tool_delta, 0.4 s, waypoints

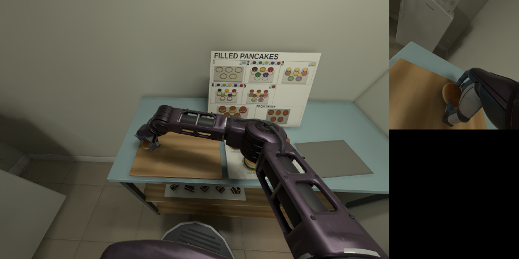R -180 481 318, -1 100 0, -91 -1 41, 25, tips 13 14 90, 13 66 91, 5 37 53, -8 36 48, -18 35 43. Base. Camera 508, 0 78 63, 100 0 0

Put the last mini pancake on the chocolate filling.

R483467472500500500486t500502499i500495499m500500500r500500500l500500500 B500499500
